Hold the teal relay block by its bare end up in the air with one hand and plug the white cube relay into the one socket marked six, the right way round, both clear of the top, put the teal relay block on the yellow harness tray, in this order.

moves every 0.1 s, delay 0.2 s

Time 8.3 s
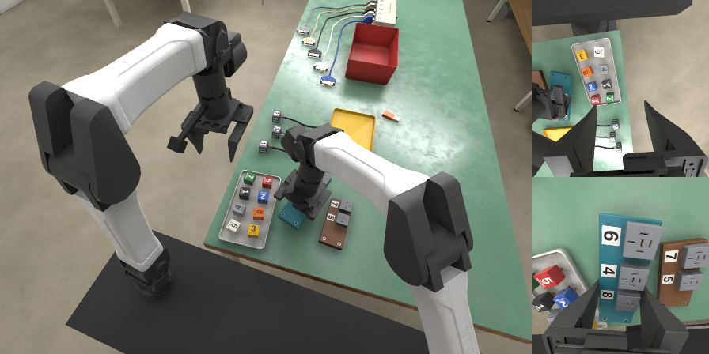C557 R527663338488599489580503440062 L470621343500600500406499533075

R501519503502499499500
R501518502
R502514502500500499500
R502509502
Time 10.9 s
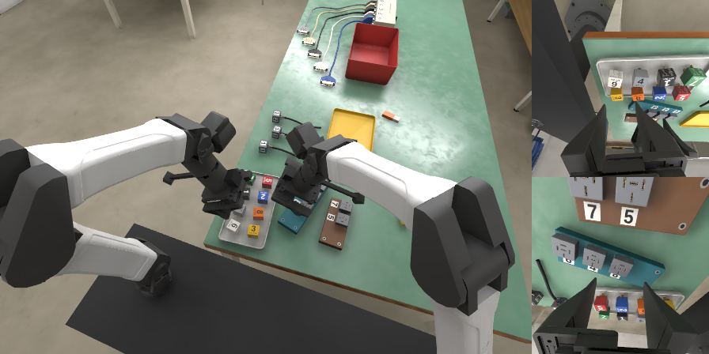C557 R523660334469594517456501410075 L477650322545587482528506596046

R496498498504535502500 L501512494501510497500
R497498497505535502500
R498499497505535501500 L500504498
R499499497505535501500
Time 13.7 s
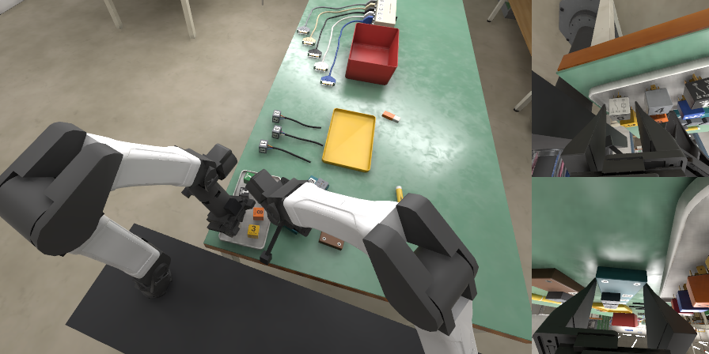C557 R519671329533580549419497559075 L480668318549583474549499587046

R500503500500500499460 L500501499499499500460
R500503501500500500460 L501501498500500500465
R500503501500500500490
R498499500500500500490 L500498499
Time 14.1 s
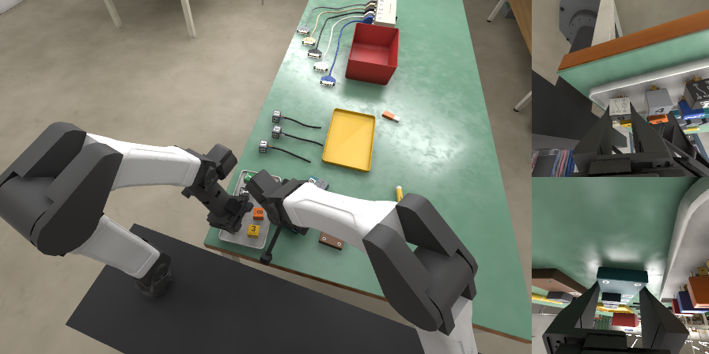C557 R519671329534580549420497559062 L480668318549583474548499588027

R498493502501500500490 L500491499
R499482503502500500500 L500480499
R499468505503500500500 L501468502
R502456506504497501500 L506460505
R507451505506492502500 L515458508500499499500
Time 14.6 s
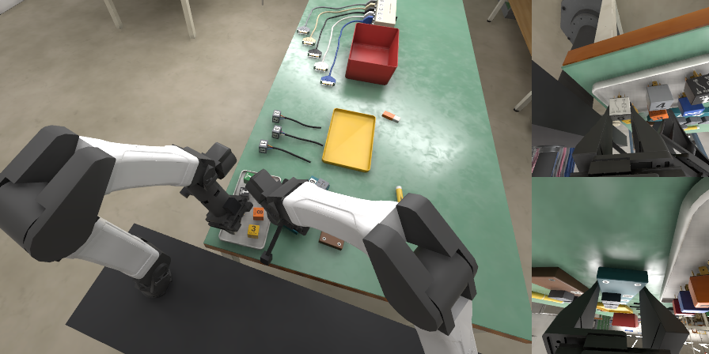C557 R519670328534580549419499559062 L479665317549583473548500588027

R514455503506486502500 L526460513500496500500
R524467502505482500500 L537465518500494500500
R528477501504479499500 L544469522500493500500
R528481500503479500500 L545471524500492500500
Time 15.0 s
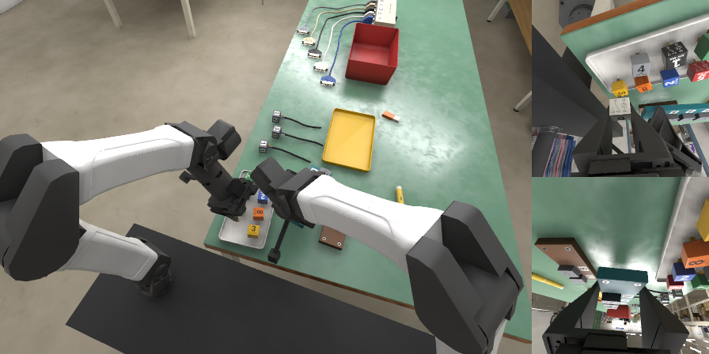C557 R522656328528580554414496550061 L485649321550583475546499589027

R523481501504481501500 L545474524500492500500
R518481503505484501500 L546478524500492500500
R513482504505488501500 L548482524500492500500
R508485506505492501500 L549484524500492500500
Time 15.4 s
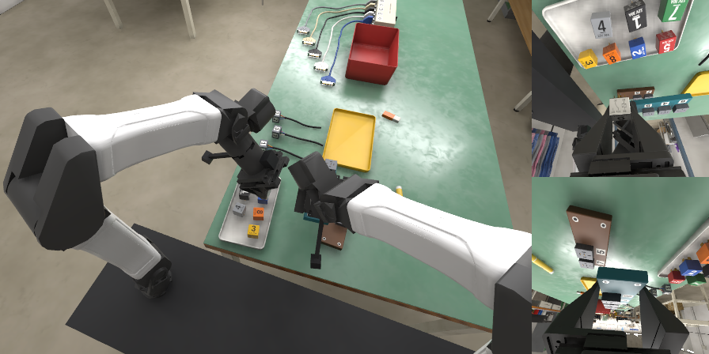C557 R534650326510579560402497521061 L505637331553583481535499594027

R504487506 L550486525500492500500
R501489507504498502500 L550489526500492500500
L549493525500492501500
L547497524500492501500
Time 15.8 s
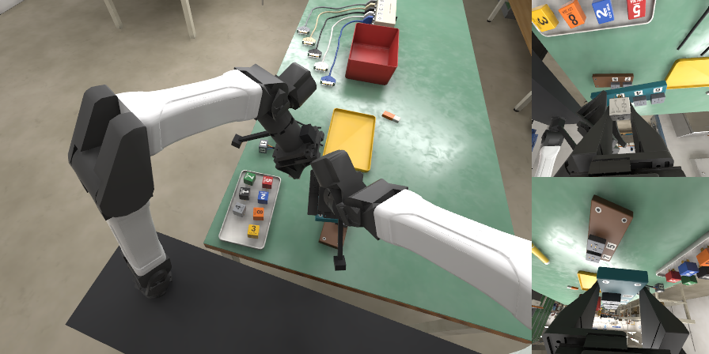C557 R538648325505579561401498511062 L521631340555583487526498597027

R498490507505501501500 L541502522500493501500
L531508519499495500500
L522510514499496500500
L516509509
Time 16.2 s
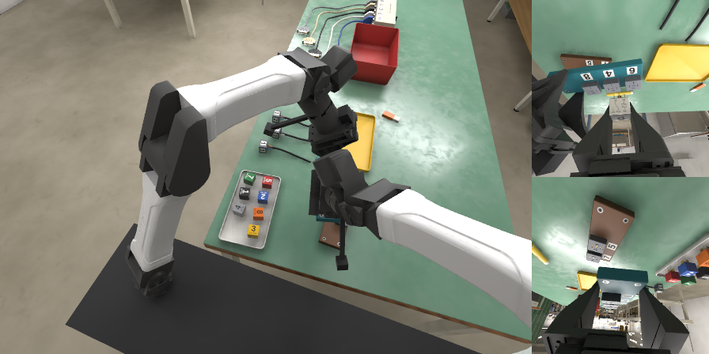C557 R538648325504580560401497510062 L540629350556583493515498599027

L510506506
hold
hold
hold
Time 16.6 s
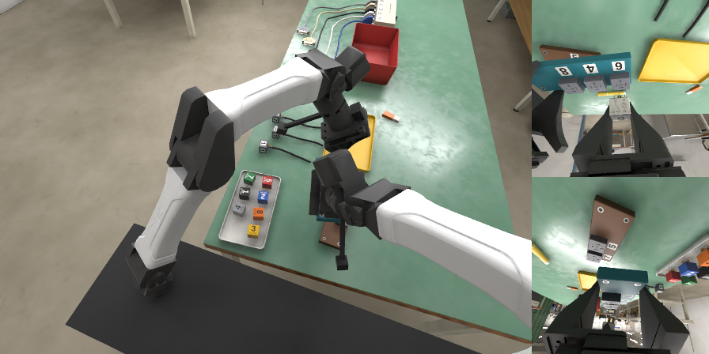C557 R538648325504579561401497510062 L546633355556583494512499599027

L500501502501499498500
L499503503501498496500
L499504501501499497500
L499501501
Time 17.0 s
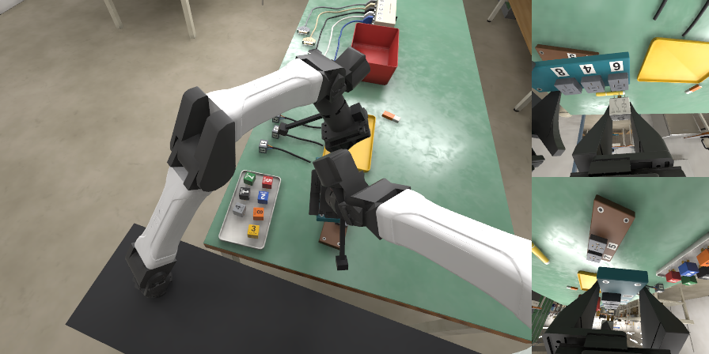C557 R538648325504579561401497510062 L547633356557582495511498599027

L500497502
hold
hold
L500493503502500499500
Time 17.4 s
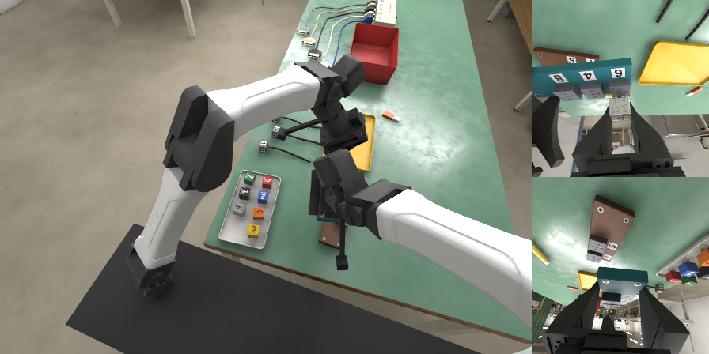C557 R538648325504579561401497510062 L546636356558582495511498599027

L499494504503499499500
L499494505
L499497504
L499500503
L500503501
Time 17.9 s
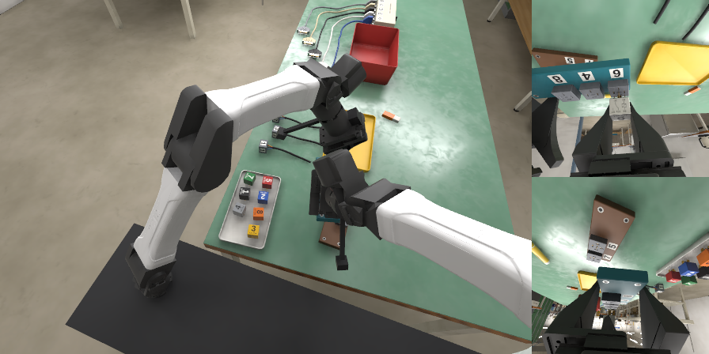C557 R538648325504579561401497510062 L546636356558582497510497599027

L499502503
L499500502
hold
hold
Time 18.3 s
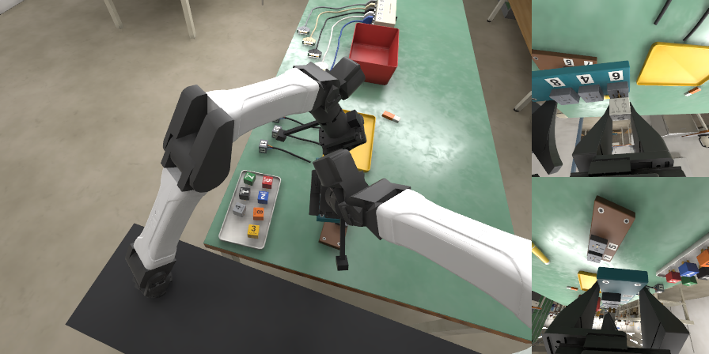C557 R538648325504580560401498510062 L546637356558581497510496599027

L500496501
L500492501
L499491503
L500492504
hold
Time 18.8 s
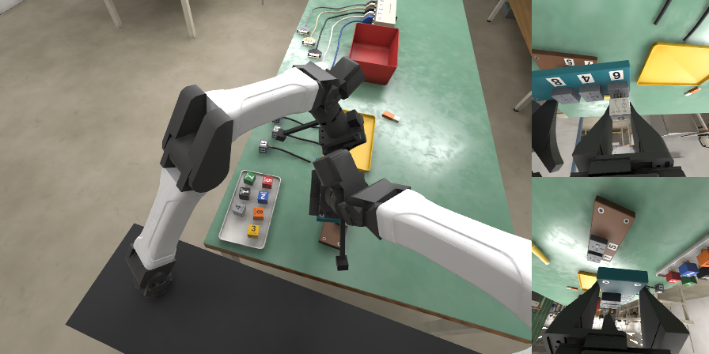C557 R538648325504580560401498510062 L546637356558582497510496599027

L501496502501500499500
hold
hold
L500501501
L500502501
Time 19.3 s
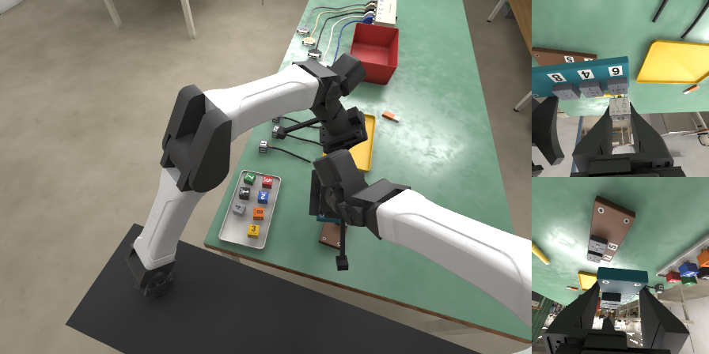C557 R538648325504580560401498510062 L546635356558581497510496599027

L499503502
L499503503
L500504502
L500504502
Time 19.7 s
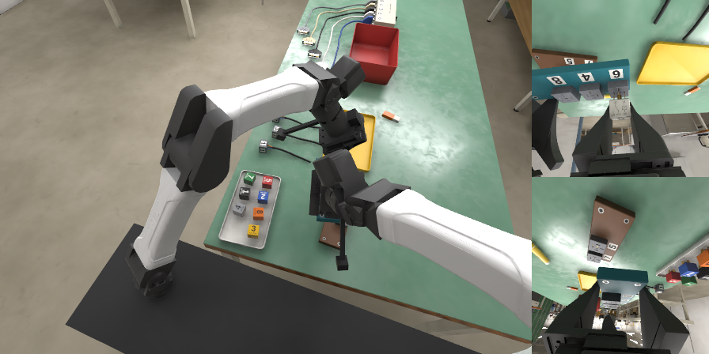C557 R538648325504580560401498510062 L546637356558581497510496599027

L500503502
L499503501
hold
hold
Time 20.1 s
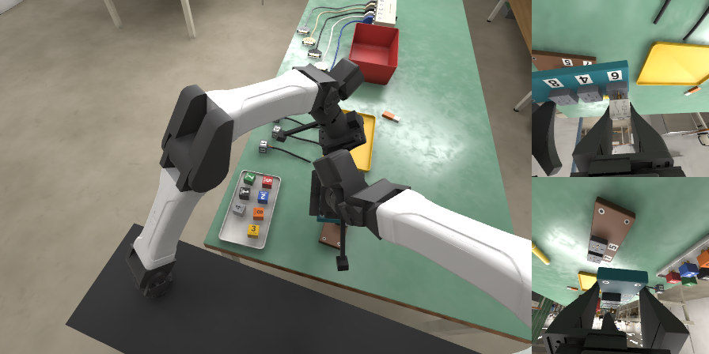C557 R538648325504580560401498510062 L547638356559581498510495599027

L498498501
L498494500
L499493501
L499494503
hold
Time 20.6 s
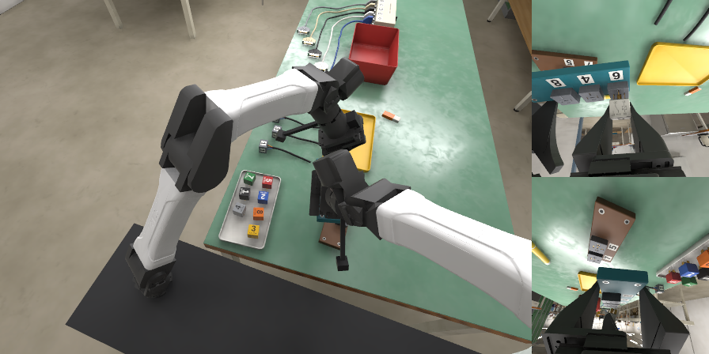C557 R538648325504580560401498510062 L546637355558581497511496599027

L500496503
hold
hold
L501495502498500491500
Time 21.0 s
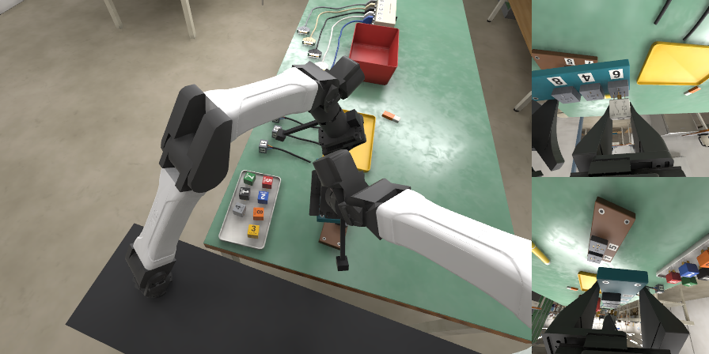C557 R538648325504580560401498510062 L546637356558581497510496599027

L501493502496501484500
L500495501496501487500
L500497500
hold
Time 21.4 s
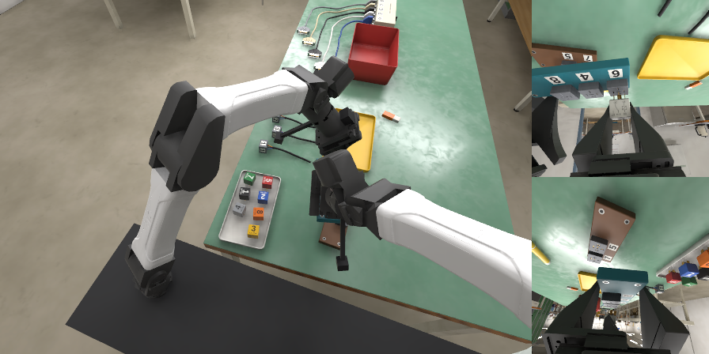C557 R538648325504580560401498510062 L546636356568573494511499599027

R498489509
L501495500
hold
L501495500
L503497499500500498500
L504499498499501498500
L502499500
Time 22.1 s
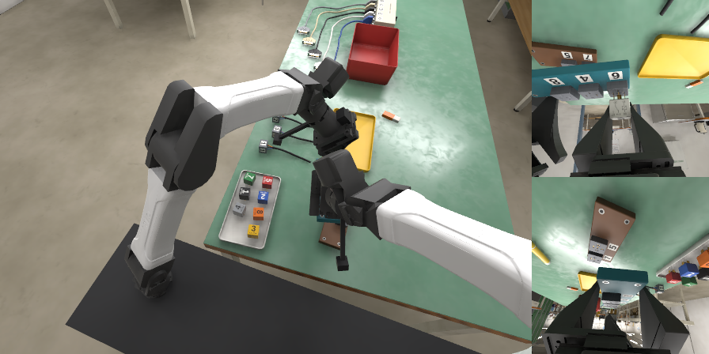C557 R538648325504580560401498510062 L546637356569572493511499599027

L502501499
L501504500
L500507500
L500506500
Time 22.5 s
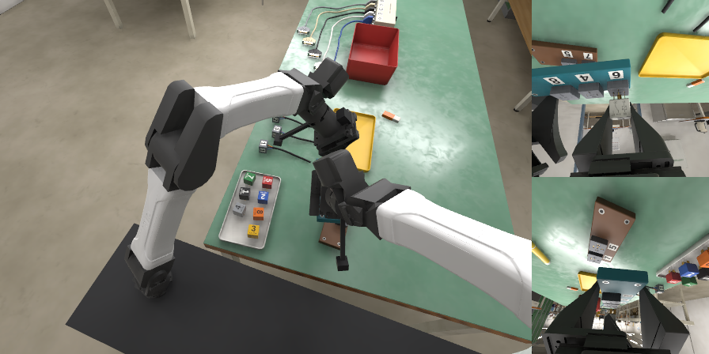C557 R538648325504580560401498510062 L547637355570571492512500599027

L501505499
hold
hold
L500503501500500500517
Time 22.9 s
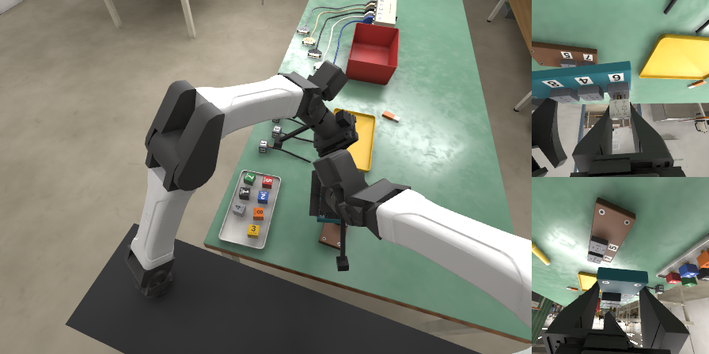C557 R538648325504580560401498510062 L547639355570571492512500599027

hold
hold
hold
L501502500
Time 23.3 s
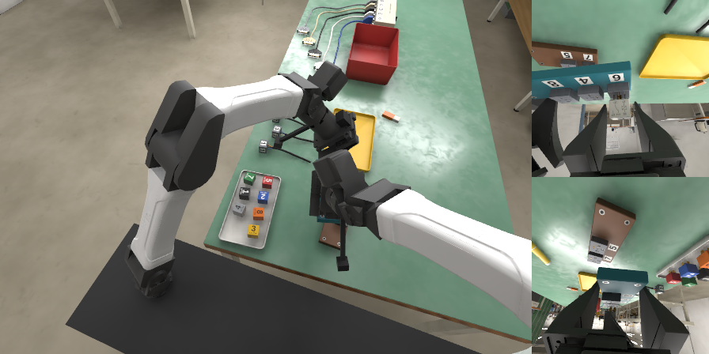C557 R538648325504580560401498510061 L547639355570571492511500599044

L501493501
L499483502499500500500
L496476499494498498500
L490478498487495496531
L483486498479492494500
L480491498474490492500
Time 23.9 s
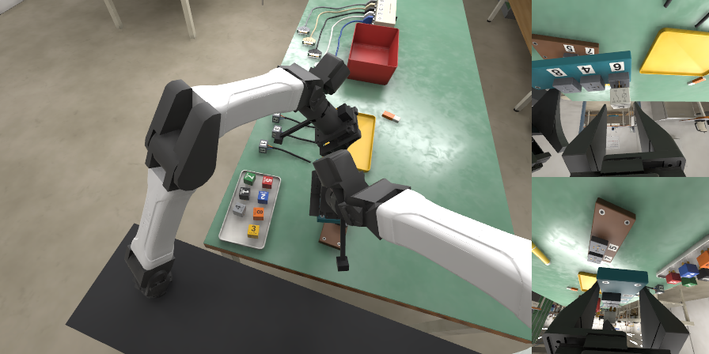C557 R538648325504580560401498510061 L546633355571570490511503599044

L479494498473489491500
L481495498473488491500
L481496498472489491500
L481497498472489491500
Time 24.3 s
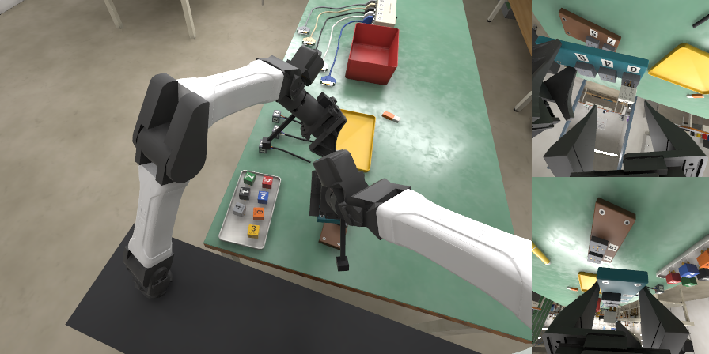C557 R538648325504580560401498510061 L538631355580556478498540592075

L482500499473489491500
L486503499474489491500
L490505499475490491500
L493507499475491492500
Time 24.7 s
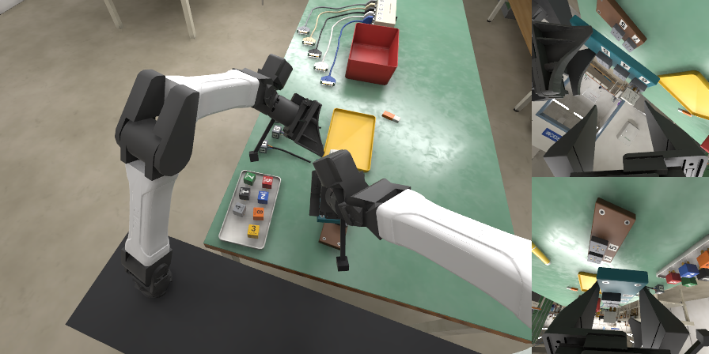C557 R538648325504580560401498510061 L532631354588538474492568573075

L496509499476491492500
L497512500476491492500
L497515499476491493500
L497515499476492493500
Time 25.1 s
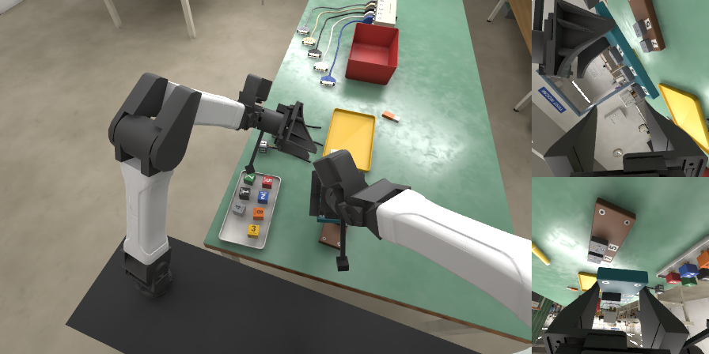C557 R538648325504580560401498510061 L529634354595519477493589544075

L498513498478493494500
L498511498482493494500
L498508499487495496500
L497507501491497497500
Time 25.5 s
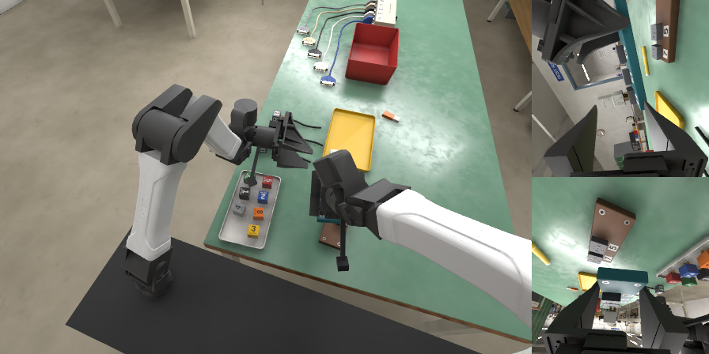C557 R538648325504580560401498510061 L529639354599503485499599513075

hold
L499504500498499500500
hold
hold
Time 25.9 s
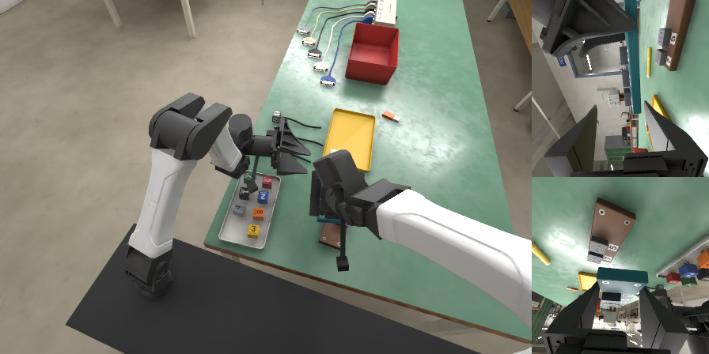C557 R538648325504580560401498510061 L529641354599497489503600500075

L506505506499497500500
L513508509499495501500
L516508508
L519503502
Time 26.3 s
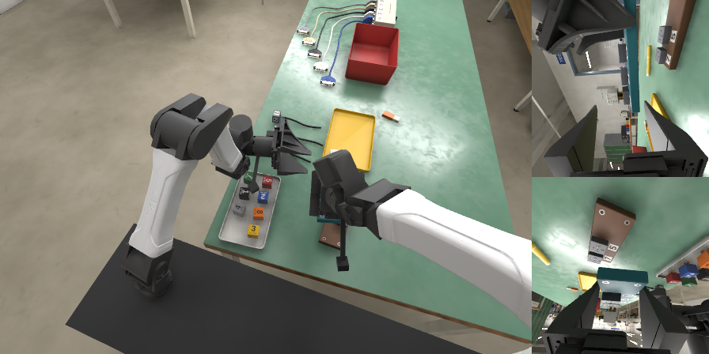C557 R538648325504580560401498510061 L530642355600497492503600500075

L524496499501500499500
L527491498
L528495499500500500500
L527503499
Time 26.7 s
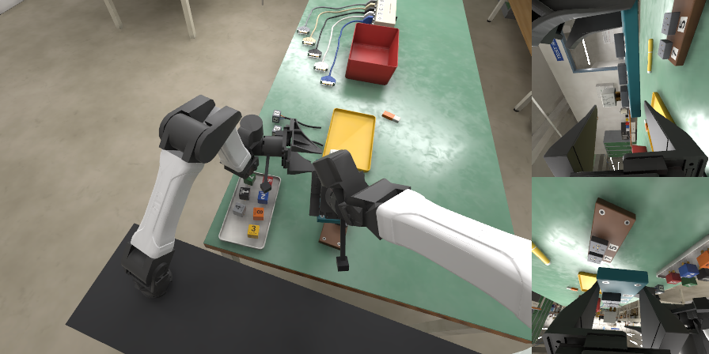C557 R538648325504580560401498510061 L538642356600497494503600501075

L523504499499500501500
L518503498
L511502499
hold
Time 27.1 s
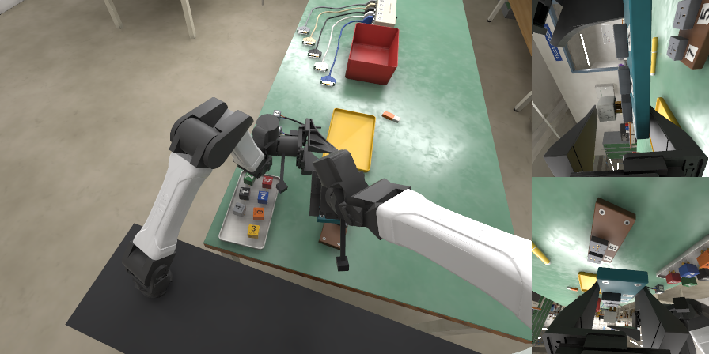C557 R538648325504580560401498510061 L547642355600498493502600500075

L502503500500499500460
L502503500500499500460
L501502500500500500460
L501500499500500500460
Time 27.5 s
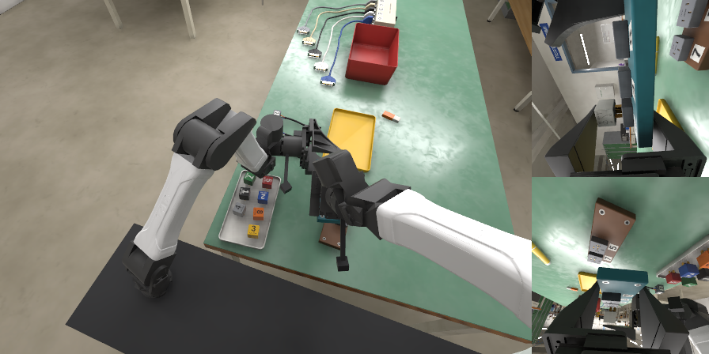C557 R538648325505580560401498510062 L549642355600497494503600500063

L502499499500500500460
L501499499500500500460
L501499499500500500460
hold
hold
hold
L501499499
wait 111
L501499499500500500520
hold
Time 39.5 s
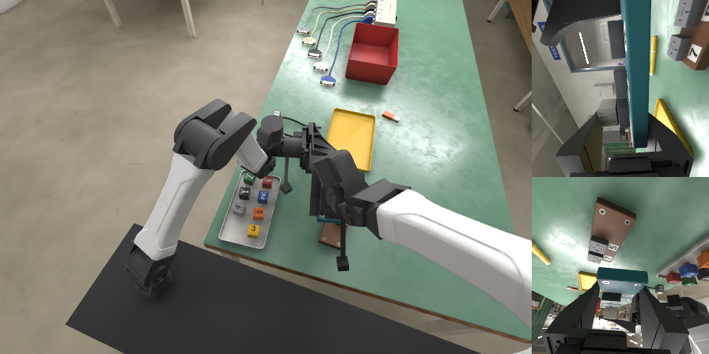C557 R538648325505580560401498510061 L549643355600498494502600500055

hold
hold
hold
L494499500
L485500501
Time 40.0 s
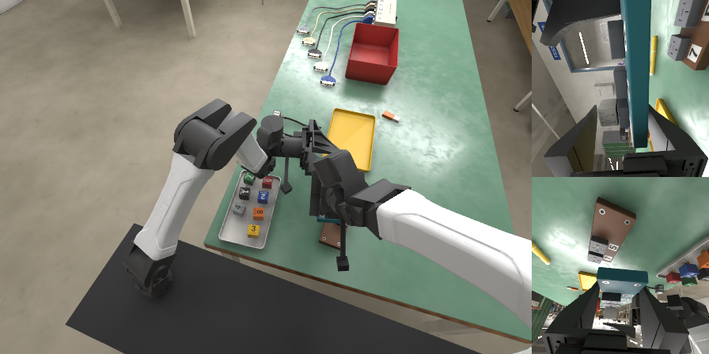C557 R538648325505580560401498510061 L549643355600498494502600500075

L474500500
L464500503
R500490516 L457498505
R505491525506502502500 L454496505
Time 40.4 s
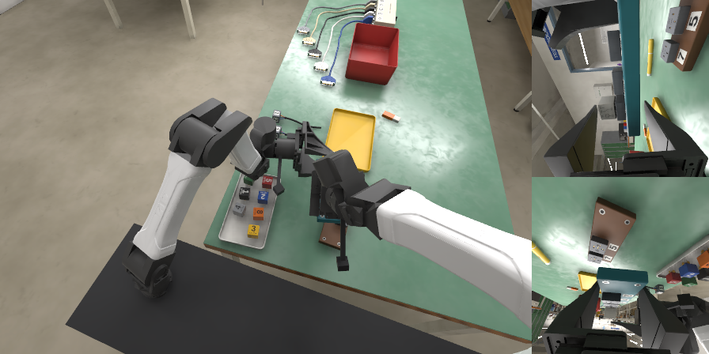C557 R538648325505580560401498510061 L542644355600498494502600499075

R510492537506504502500 L458494505
R515493548506505502500 L467492504
R518493556506505502500 L477492503
R519494560506505501500 L485493502
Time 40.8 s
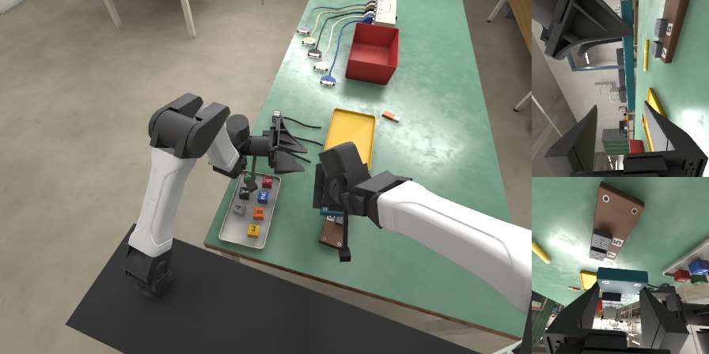C557 R542649332506580560401498513061 L525643358600498495502600499075

R521494562507505501500 L491496502
R523496561506506500500 L496497501
R524498559506506500500 L498497500
R523500559505506500500
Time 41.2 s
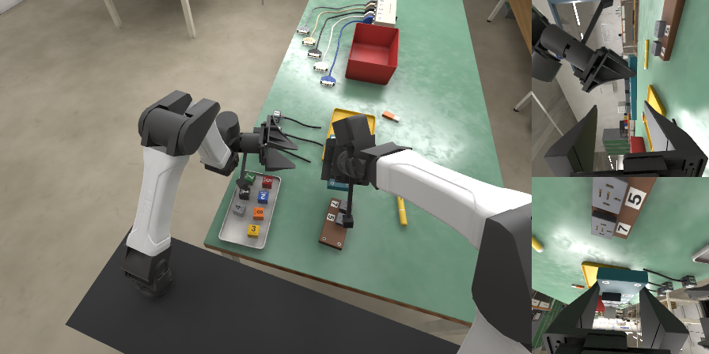C557 R550651352509579561402497519061 L520642359600498494502600499075

R523502556505505500500
R523503553505505500500
R520503546505504500500
R516501540505504500500
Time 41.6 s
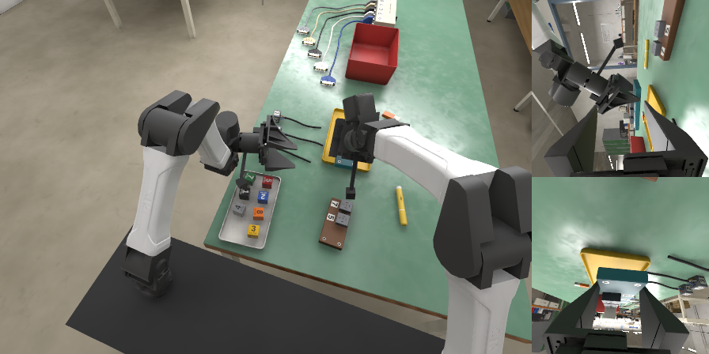C557 R560656373515578560404497527061 L520642359600498495502600499075

R512497531
R508494523
R505491516505501500500
hold
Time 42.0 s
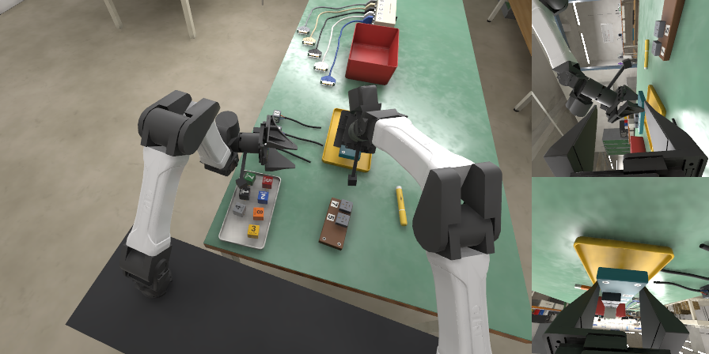C557 R565660382517579560405498530061 L520642359600498495502600499075

hold
hold
R502493516506501501500
R504500521506501502500
R503506523
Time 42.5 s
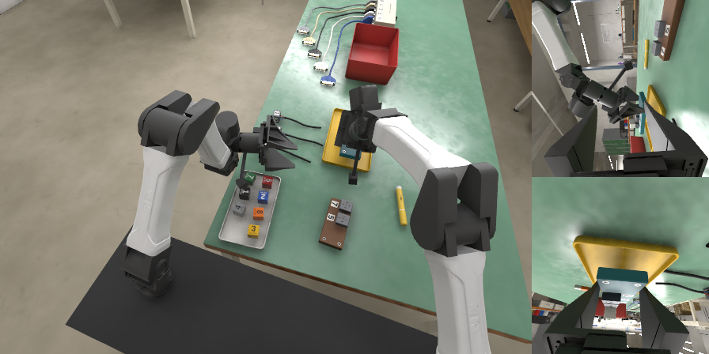C557 R565661383517579559405498530061 L520642359600498495502600499075

R502507521
R501505517505500501500
R500501512
R500498510505500501500
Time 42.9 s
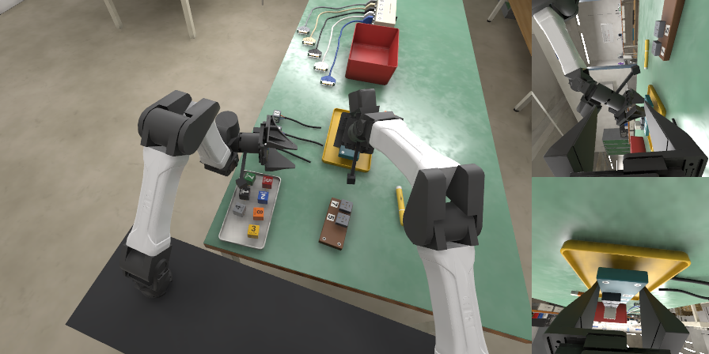C557 R566668387516579559405496531061 L520642359600498495502600499075

R502500506503500500500
R501502503501500500500
R500503502500500501500
R501504502
hold
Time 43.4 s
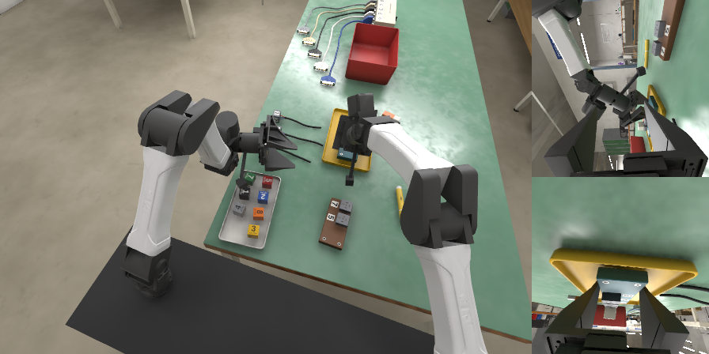C557 R566670388515579560405496530061 L520642359600498495502600499075

hold
R501504501500500500513
hold
hold
